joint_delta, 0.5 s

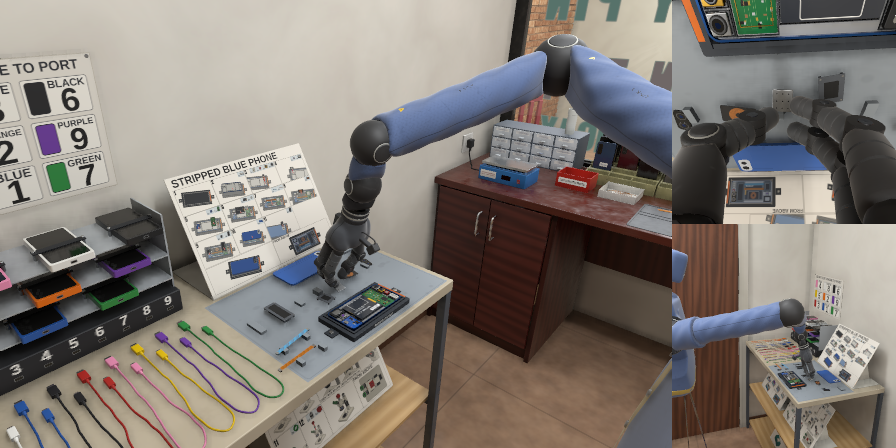R joints 110 26 -115 104 -66 -4 76, 835 -79 40, 30 1 -95, 0 100 1, 9, tips 0 -17 177, 15 15 178, -15 15 178. Torso joints 571. Base. Camera 84 557 636, 69 -58 -42, -65 -76 -1

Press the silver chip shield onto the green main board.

R492491495499492496501501t500500499i500500500m500500500 B500500500
